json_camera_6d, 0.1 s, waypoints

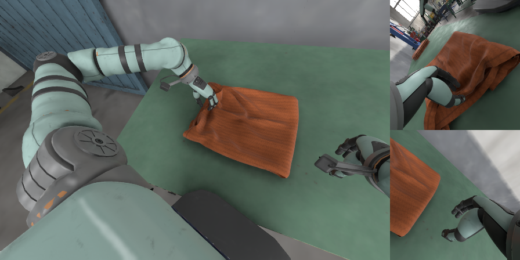R 304 68 314, 14 49 86, 63 -72 31, 40, tips 13 13 104, 18 66 105, 4 66 105. L 38 -88 543, 12 49 87, -90 -32 31, 20, tips 13 -23 104, 18 -56 105, 4 -56 105. Base. Head 38 50. Camera 468, -14 -49 -86
{"right": {"position": [0.304, 0.068, 0.314], "rotation": [-0.767, -0.498, 0.405, 0.627, -0.716, 0.307], "gripper": 0.040, "thumb": [0.013, 0.013, 0.104], "index": [0.018, 0.066, 0.105], "middle": [0.004, 0.066, 0.105]}, "left": {"position": [0.038, -0.088, 0.543], "rotation": [-0.427, 0.812, -0.398, -0.896, -0.321, 0.306], "gripper": 0.020, "thumb": [0.013, -0.023, 0.104], "index": [0.018, -0.056, 0.105], "middle": [0.004, -0.056, 0.105]}, "base": [0.000, 0.000, 0.000], "head": [0.664, 0.873]}

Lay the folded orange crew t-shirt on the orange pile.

{"right": {"position": [0.303, 0.068, 0.313], "rotation": [-0.773, -0.493, 0.399, 0.621, -0.719, 0.313], "gripper": 0.040, "thumb": [0.013, 0.013, 0.104], "index": [0.018, 0.066, 0.105], "middle": [0.004, 0.066, 0.105]}, "left": {"position": [0.035, -0.090, 0.545], "rotation": [-0.428, 0.811, -0.399, -0.901, -0.348, 0.258], "gripper": 0.030, "thumb": [0.013, -0.018, 0.104], "index": [0.018, -0.061, 0.105], "middle": [0.004, -0.061, 0.105]}, "base": [0.000, 0.000, 0.000], "head": [0.661, 0.872]}
